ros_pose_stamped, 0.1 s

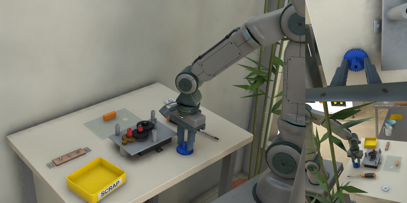R 337 141 877, 0 0 -100, 100 4 0, 31. Camera -422 875 1617, 68 -54 -49, -61 -79 2
pose: {position: {x: 0.3368, y: 0.1407, z: 0.8769}, orientation: {x: -0.692, y: -0.722, z: 0.001, w: 0.002}}
gripper: {position: 0.0309}

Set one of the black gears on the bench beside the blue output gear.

pose: {position: {x: 0.3369, y: 0.1408, z: 0.8809}, orientation: {x: -0.692, y: -0.722, z: 0.000, w: 0.003}}
